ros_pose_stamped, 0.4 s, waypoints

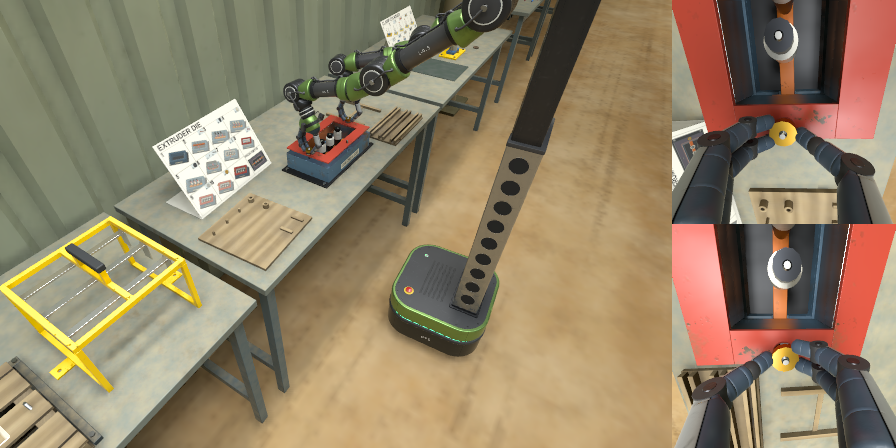R 621 -77 976, 9 0 -100, 99 5 9, 20, tips 0 -20 144, 12 16 146, -12 19 146. L 643 226 975, 9 -3 -100, -97 20 -9, 20, tips 0 20 145, 12 -18 147, -12 -16 145. Base. Camera -100 1384 1846, 34 -64 -68, -88 -48 1
right_pose: {position: {x: 0.6214, y: -0.0770, z: 0.9760}, orientation: {x: 0.690, y: 0.722, z: 0.031, w: 0.035}}
right_gripper: {position: 0.0199}
right_thumb: {thumb_x: 0.0000, thumb_y: -0.0196, thumb_z: 0.1444}
right_index: {index_x: 0.0115, index_y: 0.0163, index_z: 0.1456}
right_middle: {middle_x: -0.0115, middle_y: 0.0185, middle_z: 0.1464}
left_pose: {position: {x: 0.6426, y: 0.2264, z: 0.9753}, orientation: {x: -0.630, y: 0.775, z: -0.041, w: 0.025}}
left_gripper: {position: 0.0197}
left_thumb: {thumb_x: 0.0000, thumb_y: 0.0196, thumb_z: 0.1449}
left_index: {index_x: 0.0115, index_y: -0.0185, index_z: 0.1466}
left_middle: {middle_x: -0.0115, middle_y: -0.0161, middle_z: 0.1454}
base: {forward: 0.0000, left: 0.0000, turn_left: 0.000}

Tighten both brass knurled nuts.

right_pose: {position: {x: 0.6217, y: -0.0768, z: 0.9757}, orientation: {x: 0.958, y: 0.285, z: 0.011, w: 0.042}}
right_gripper: {position: 0.0051}
right_thumb: {thumb_x: 0.0000, thumb_y: -0.0093, thumb_z: 0.1408}
right_index: {index_x: 0.0115, index_y: 0.0103, index_z: 0.1437}
right_middle: {middle_x: -0.0115, middle_y: 0.0072, middle_z: 0.1425}
left_pose: {position: {x: 0.6427, y: 0.2262, z: 0.9756}, orientation: {x: -0.163, y: 0.985, z: -0.046, w: 0.008}}
left_gripper: {position: 0.0050}
left_thumb: {thumb_x: 0.0000, thumb_y: 0.0076, thumb_z: 0.1409}
left_index: {index_x: 0.0115, index_y: -0.0076, index_z: 0.1430}
left_middle: {middle_x: -0.0115, middle_y: -0.0095, middle_z: 0.1430}
base: {forward: 0.0000, left: -0.0001, turn_left: -0.001}
